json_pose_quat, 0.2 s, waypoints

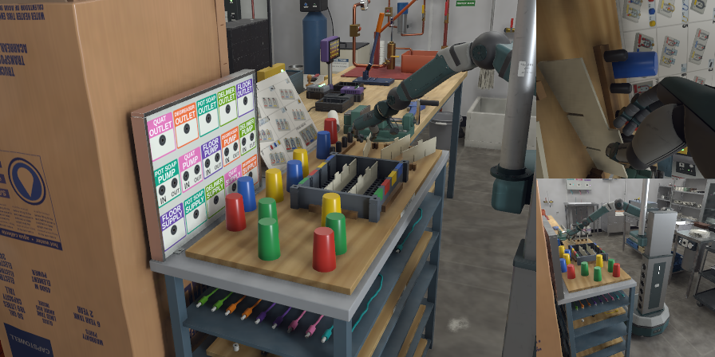R 397 709 87, 59 16 -79, -25 97 1, 20, tips 15 29 124, 24 64 126, 6 65 125. Base. Camera -1348 14 689, 78 50 -37, 52 -85 -5
{"arm": {"position": [0.397, 0.709, 0.087], "rotation": [0.319, -0.120, 0.939, 0.043], "gripper": 0.020, "thumb": [0.015, 0.029, 0.124], "index": [0.024, 0.064, 0.126], "middle": [0.006, 0.065, 0.125]}, "base": [0.000, 0.000, 0.000]}

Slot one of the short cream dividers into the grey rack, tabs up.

{"arm": {"position": [0.396, 0.708, 0.080], "rotation": [0.319, -0.119, 0.939, 0.043]}, "base": [0.000, 0.000, -0.001]}
